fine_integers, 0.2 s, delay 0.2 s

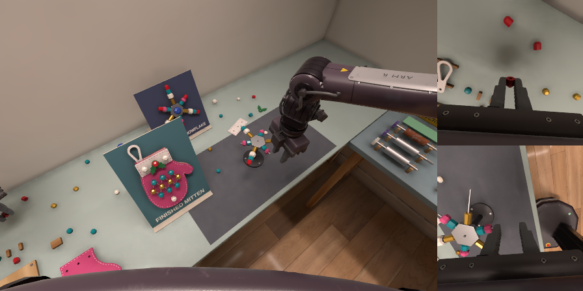R 500 -178 945, 0 0 -100, -89 -46 0, 30. L 313 647 866, 0 0 -100, 84 -54 0, 13. Base. Head 2 54. Camera 128 5 1509, 58 1 -81, 3 -100 0
50027,-17785,94525,-26838,16281,30,3026,31333,64743,86615,27561,15045,-21,1326,0,0,0,276,9492

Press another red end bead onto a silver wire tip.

51244,-24168,92236,-21021,23322,21,3026,33332,59725,87577,30990,5225,-32,7,10,2,0,271,9491
